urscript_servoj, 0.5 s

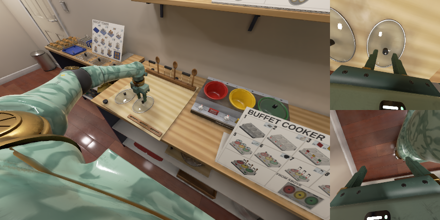R joints 29 29 -128 52 -117 20 -128, 84 -324 558, -26 0 -97, -1 100 0, 110. L joints 68 51 -82 60 107 -85 31, 512 449 915, -1 0 -100, -6 -100 0, 40. Torso joints 429. Base. Head 30 50. Camera 105 39 1461, 56 32 -77, 50 -87 0
servoj([0.4979, 0.5048, -2.2330, 0.9148, -2.0503, 0.3534, -2.2387]) # right
rq_move(0) # right
servoj([1.1841, 0.8888, -1.4351, 1.0542, 1.8619, -1.4904, 0.5408]) # left
rq_move(162) # left
set_torso([0.429])
set_base([0.000, 0.000, 0.0000])
set_head([0.5245, 0.8731])

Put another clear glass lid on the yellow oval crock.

servoj([1.1358, 0.8522, -1.4263, 0.9892, 1.8328, -1.4234, 0.4851]) # left
set_base([0.000, 0.000, 0.0004])
